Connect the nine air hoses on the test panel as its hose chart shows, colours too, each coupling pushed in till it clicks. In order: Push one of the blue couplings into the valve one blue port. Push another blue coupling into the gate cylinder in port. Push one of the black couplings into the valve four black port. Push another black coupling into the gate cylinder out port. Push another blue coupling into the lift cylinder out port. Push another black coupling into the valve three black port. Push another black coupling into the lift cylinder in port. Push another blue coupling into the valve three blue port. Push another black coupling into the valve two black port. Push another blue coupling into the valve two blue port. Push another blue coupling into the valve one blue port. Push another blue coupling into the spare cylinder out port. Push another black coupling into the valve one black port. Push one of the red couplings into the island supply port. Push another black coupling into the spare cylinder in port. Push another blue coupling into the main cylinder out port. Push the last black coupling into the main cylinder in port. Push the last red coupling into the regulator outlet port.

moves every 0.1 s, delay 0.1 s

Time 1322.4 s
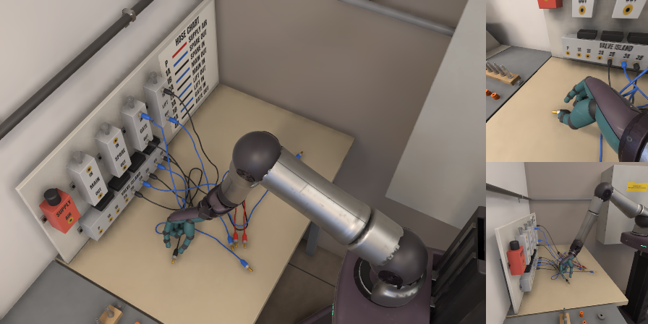C553 R454809408475579444409500541013t515527624i515566625m506543574r490540566l479539559e509690397

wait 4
R500499499
hold
hold
R497502497500495500500
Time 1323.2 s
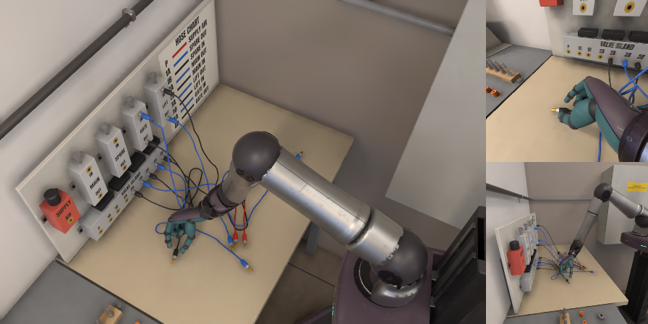C553 R454809408475579443408500540013t515527624i515566625m506543574r490540566l479539559e509691397

R495506495500491500500
R494512494500488500500
R496516496500489500500
R498515497500492500500
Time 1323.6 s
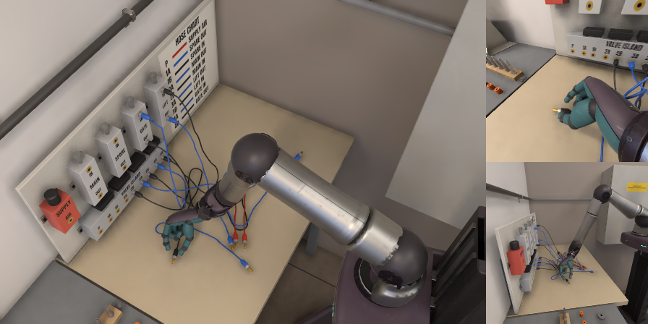C553 R453811407479579442406500533013t515527624i515566625m506543574r490540566l479539559e508693398

R500511499
hold
hold
hold
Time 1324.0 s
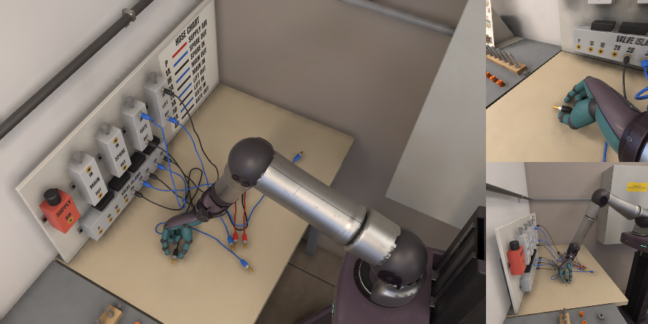C553 R452815406484579440404500526013t515527624i515566625m506543574r490540566l479539559e507697399

hold
R501501499500495500500t499505500i500495500
R502501499500491500500
R502501500500491500500t499505500i500494500
R502501500t499505500i501494500
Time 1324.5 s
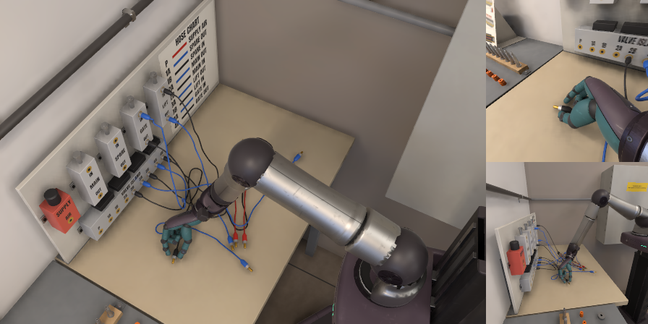C553 R452815406486579440403500523009t516530625i515563626m506544574r490540566l479539559e506698399

Rt499505500i501494500
Rt499505500i501493500
Rt499503499i500496499
Rt499507497i501492497m500500499r500500498l500500499
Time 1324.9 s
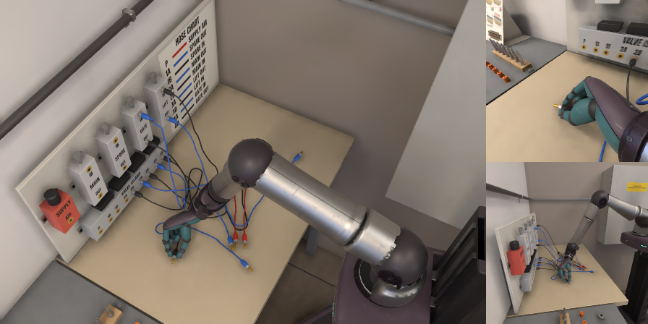C553 R453815407489579439402500518003t516533625i516559627m506544574r490540566l479539559e506699399

Rt500512496i502488495m500500497r500500497l501500497
Rt500514495i502487495r500500497
Rm500500497r500500497l501501497
Rm500500497r500500497
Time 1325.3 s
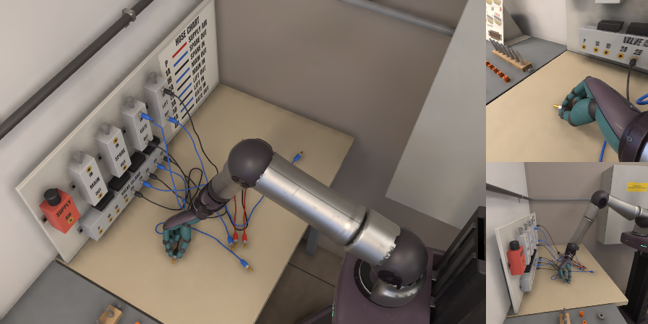C553 R453815406489579439402500518002t516534625i516557626m506544572r490540564l479539557e506699400

R501499499m500500497r500500497l500500498
R503492495500499500500t500514496m500500497r500500497l500500498
R506483488500498500500
R513477473500495500500t500510497i501491497m500500497r500501497l500501498
